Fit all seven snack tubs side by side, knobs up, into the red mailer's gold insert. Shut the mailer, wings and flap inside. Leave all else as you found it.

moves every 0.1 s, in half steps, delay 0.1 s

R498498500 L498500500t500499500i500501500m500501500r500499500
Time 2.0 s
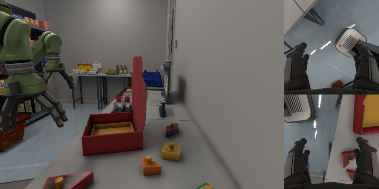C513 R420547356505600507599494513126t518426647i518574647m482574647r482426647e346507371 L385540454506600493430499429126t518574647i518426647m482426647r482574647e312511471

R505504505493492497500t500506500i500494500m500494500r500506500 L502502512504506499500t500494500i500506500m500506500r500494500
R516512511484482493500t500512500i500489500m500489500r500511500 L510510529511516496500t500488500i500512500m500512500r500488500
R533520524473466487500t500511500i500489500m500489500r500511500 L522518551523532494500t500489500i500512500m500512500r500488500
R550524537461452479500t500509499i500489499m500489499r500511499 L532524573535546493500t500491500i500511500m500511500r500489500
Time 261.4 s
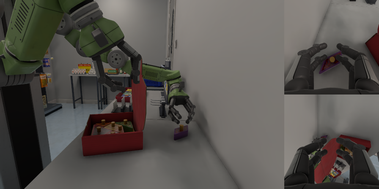C513 R489514346544585530415550483024t518480646i518520647m482520647r482480646e407507356 L542559400504559420400500495024t518520646i518480647m482480647r482520647e466500460

L494478501525502501500
L486504513521502502500
L491520508516502501500
L495522503512502500500
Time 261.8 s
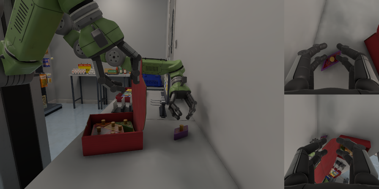C513 R489514346544585530415550483024t518480646i518520647m482520647r482480646e407507356 L542556400503571429400500496024t518520646i518480647m482480647r482520647e465498457

hold
hold
L496498501
hold
L496508501
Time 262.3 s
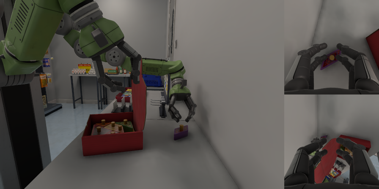C513 R489514346544585530415550483024t518480646i518520647m482520647r482480646e407507356 L542560400502574433400501497024t518520646i518480647m482480647r482520647e465498456

L494522499
L494530499
L496530499
L496522501
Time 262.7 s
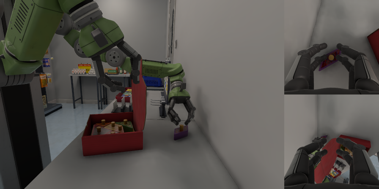C513 R489514346544585530415550483024t518480646i518520647m482520647r482480646e407507356 L541564400502574433400500497024t518520646i518480647m482480647r482520647e466498455

hold
hold
hold
hold
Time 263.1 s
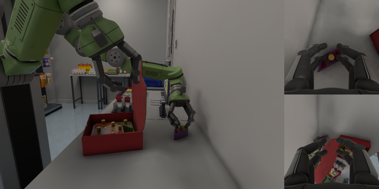C513 R489514346544585530415550483024t518480646i518520647m482520647r482480646e407507356 L541567400502574433400501497024t518520646i518480647m482480647r482520647e466498455

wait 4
L496496503t500497500i500503500m500504500r500497500
Lt500495500i500505500m500505500r500495500
Li500505500m500505500r500495500
L496498501t500495500i500505500m500506500r500495500
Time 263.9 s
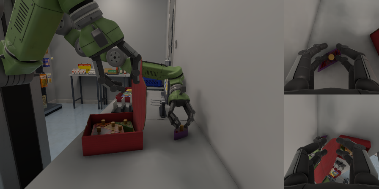C513 R489514346544585530415550483024t518480646i518520647m482520647r482480646e407507356 L541567400503574433400501497019t518518646i518482647m482482647r482518647e466498455

Lt500495500i500505500m500506500r500495500
Li500505500m500501500r500499500
Lt500495500i500505500m500500499
Lt500495500i500505500r500500499
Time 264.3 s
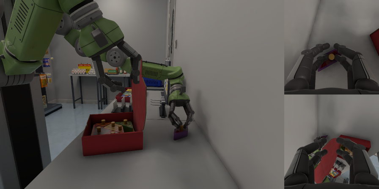C513 R489514346544585530415550483024t518480646i518520647m482520647r482480646e407507356 L541567400502574433400501497009t518512646i518487647m482485648r482515647e466498455

Li500505500
Lt500495500i500505500
Lt500499499i500504498m500505498r500495498
Lt500496498i500507496m500509497r500490497
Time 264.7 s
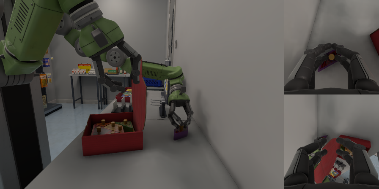C513 R489514346544585530415550483024t518480646i518520647m482520647r482480646e407507356 L541567400502574433400501497000t518507647i518493647m482485647r482516647e466498455

L496494501t500499498i500504497m500506498r500493498
L496480503t500498499
L499466504
L504458511500496500500
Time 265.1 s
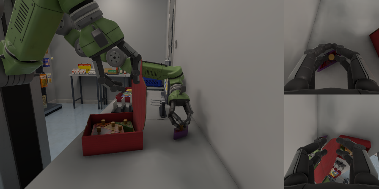C513 R490514346544585530415550483024t518480646i518520647m482520647r482480646e407507356 L541565400502574433400500497000t518507646i518494646m482486646r482514646e466499455

L508460521500490500500
L515464532500482500500
L518468537500474500500
L520478539498470500500
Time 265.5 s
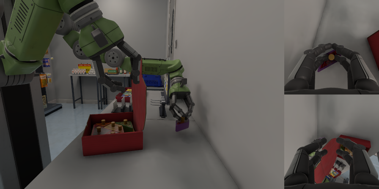C513 R489514346544585530415550483024t518480646i518520647m482520647r482480646e407507356 L544558404507575434401501490000t518507646i518494646m482486646r482514646e463499457

L520488537498468500500
L519500535500466500500
L518510531500464500500
L518520527500464500500
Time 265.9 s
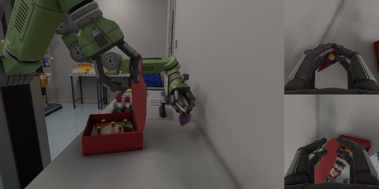C513 R489514346544585530415550483024t518480646i518520647m482520647r482480646e407507356 L549555412522574437405500467000t518507646i518494646m482486646r482514646e458503461

L517524525500466498500
L513530522500468498500
L509534516500470500500
L506532509502478500500
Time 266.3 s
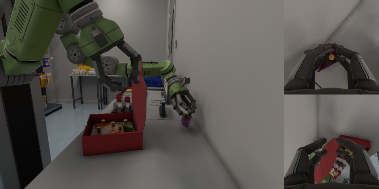C513 R489514346544585530415550483024t518480646i518520647m482520647r482480646e407507356 L553560417535574443415500447000t518507646i518494646m482486646r482514646e453509461

L501526504502486500500
L498514502
hold
hold
